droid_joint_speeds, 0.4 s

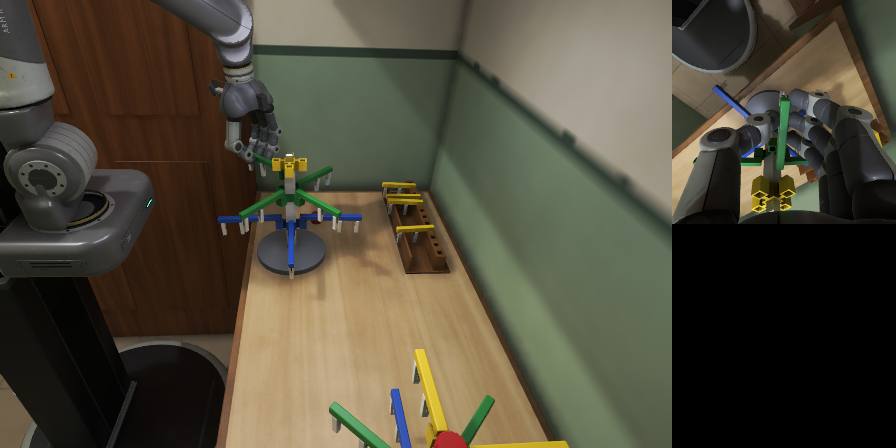R joints -10 -5 19 129 -13 59 -38, 391 196 241, 9 6 -99, 64 76 11, 6, tips 0 -16 175, 30 14 178, 0 14 178, -30 13 178. Torso joints 725. Base. Camera 514 -698 675, 7 81 -58, 100 -6 4

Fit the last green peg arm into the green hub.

[0.02, -0.05, -0.03, 0.07, 0.03, -0.02, -0.01, 1.00, 0.000, 0.000, 0.000, 0.000, 0.000, 0.000, 0.000, 0.000, 0.000, 0.000, 0.000, 0.000, 0.000, 0.000, 0.000, 0.000]
